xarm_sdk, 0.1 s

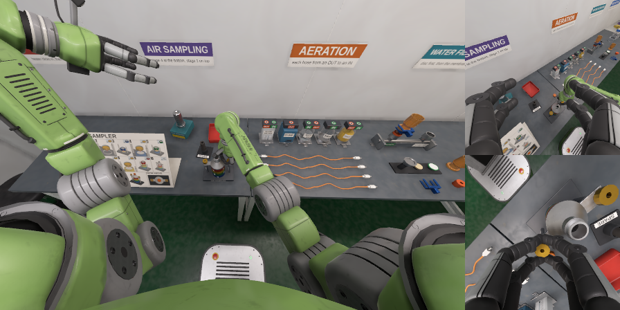R 527 33 139, 0 0 -100, 64 77 0, 0, tips 19 -4 146, 18 5 146, -18 7 147, -18 -2 145. L 518 250 594, 62 -54 -57, -66 -75 0, 85, tips 18 50 147, 18 -50 147, -18 -50 147, -18 50 147. Base. Camera 107 4 789, 57 2 -82, 3 -100 0
right.set_servo_cartesian([527.3, 33.3, 139.1, -179.8, 0.1, 140.0])
right.set_gripper_position(0)
right.move_thumb(18.9, -4.1, 145.6)
right.move_index(18.4, 4.9, 145.9)
right.move_middle(-18.4, 6.8, 146.6)
right.move_ring(-18.4, -1.8, 144.8)
left.set_servo_cartesian([517.6, 250.3, 594.4, 179.8, -55.1, -41.1])
left.set_gripper_position(570)
left.move_thumb(18.4, 50.2, 146.7)
left.move_index(18.4, -50.4, 146.7)
left.move_middle(-18.4, -50.5, 146.8)
left.move_ring(-18.4, 50.3, 146.9)
base.move(0.0, 0.0, 0.0)

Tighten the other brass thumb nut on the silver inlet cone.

right.set_servo_cartesian([526.2, 34.4, 139.5, -179.7, 0.1, 111.0])
right.move_thumb(18.6, 24.9, 125.0)
right.move_index(18.4, -35.2, 113.9)
right.move_middle(-18.4, -35.5, 114.7)
right.move_ring(-18.4, 36.1, 114.2)
left.set_servo_cartesian([517.3, 250.6, 594.5, 179.9, -55.1, -41.2])
left.set_gripper_position(572)
left.move_thumb(18.4, 50.3, 146.7)
left.move_index(18.4, -50.6, 146.3)
left.move_middle(-18.4, -50.7, 146.8)
left.move_ring(-18.4, 51.1, 146.8)
base.move(-0.1, 0.1, 0.0)
